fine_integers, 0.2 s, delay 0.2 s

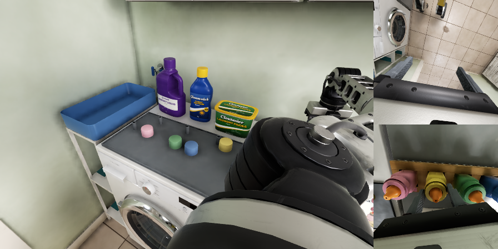R -99 -743 117, -1 0 -100, -97 -24 1, 54. L 379 140 451, 0 0 -100, 0 100 0, 110. Base. Head -63 34. Camera 80 -79 513, 37 -74 -56, -89 -45 0
-9884,-74313,11653,24743,-19322,-90,5381,37861,13996,45083,-6,31399,-9,11000,0,0,0,-11010,6003

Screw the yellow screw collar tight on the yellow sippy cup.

-9880,-74312,11644,21932,-22500,71,4018,37880,13994,45081,-6,31401,-8,11000,1,0,1,-11007,6003
